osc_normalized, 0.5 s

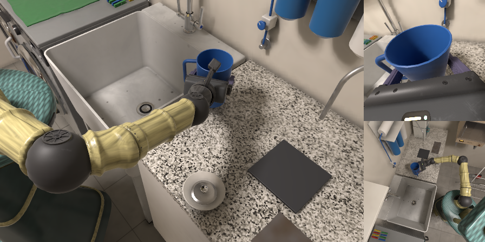R 642 225 437, 22 91 -34, 97 -23 1, 99. Camera 611 -414 1005, -7 63 -78, 100 9 -1

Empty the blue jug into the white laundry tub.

[-0.526, 0.458, 0.011, -0.016, -0.046, -0.207, -0.62]
